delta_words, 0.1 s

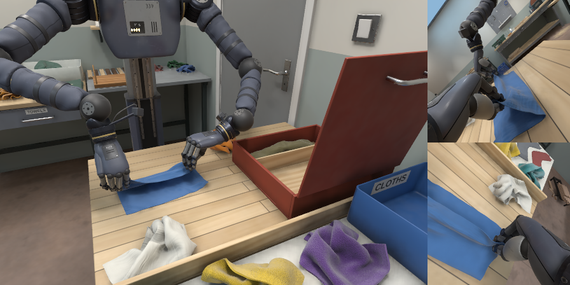R -251 447 601, -8 97 24, 49 24 -83, 0, tips 15 43 124, 23 51 126, 2 47 125, -12 47 122, -28 49 109. L -76 446 708, -41 88 -24, 82 47 33, 0, tips 13 -43 123, 22 -49 125, 5 -50 127, -12 -47 122, -28 -49 109. Base. Camera 1304, 0 46 89, 100 -1 0

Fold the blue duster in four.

R right 8 down 12 near 13 tipaway 2 tipleft 1 open 1t505535480i495476489m503491495r500500500 L right 7 down 10 near 11 tipaway 1 ccw 2t507467482i496521489m500514492r500500500l500499500 B500500500
